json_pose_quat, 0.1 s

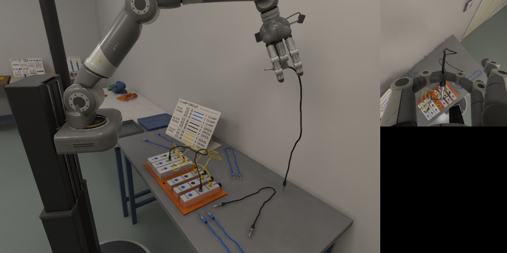R 797 -90 1503, 42 -5 -90, -31 -95 -9, 0, tips 0 -13 158, 30 95 176, 0 9 161, -30 95 176. Base. Camera 311 -843 1619, 17 90 -41, 99 -17 3
{"arm": {"position": [0.797, -0.090, 1.503], "rotation": [0.009, -0.962, 0.163, -0.219], "gripper": 0.000, "thumb": [0.000, -0.013, 0.158], "index": [0.030, 0.095, 0.176], "middle": [0.000, 0.009, 0.161], "ring": [-0.030, 0.095, 0.176]}, "base": [0.000, 0.000, 0.000]}

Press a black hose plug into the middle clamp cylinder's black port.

{"arm": {"position": [0.797, -0.090, 1.504], "rotation": [0.009, -0.962, 0.163, -0.218], "thumb": [0.000, 0.003, 0.147], "middle": [0.000, -0.018, 0.141]}}
